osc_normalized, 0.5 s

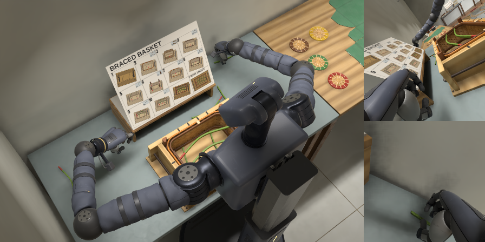R 636 -382 778, 0 0 -100, 97 -25 -1, 9, tips 17 30 107, 18 64 108, 7 44 74, -10 40 66, -21 39 60. L 440 264 902, 5 -30 -95, -16 94 -31, 7, tips 17 -31 107, 18 -64 108, 6 -43 74, -10 -40 66, -22 -39 60. Base. Camera -335 554 2410, 42 -30 -86, -59 -81 0

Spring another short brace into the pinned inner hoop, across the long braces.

[0.003, -0.001, -0.105, 0.000, 0.000, 0.000, 0.84, 0.000, 0.012, 0.000, 0.000, -0.013, 0.000, 0.000, 0.000, 0.000, 0.000, 0.000, 0.000, 0.000, 0.000, 0.000, 0.000, 0.000, 0.000, 0.000, 0.000, 0.000, 0.84, 0.000, 0.000, 0.000, 0.000, 0.000, 0.000, 0.000, 0.000, 0.000, 0.000, 0.000, 0.000, 0.000, 0.000, 0.000, 0.000, 0.000, 0.000]
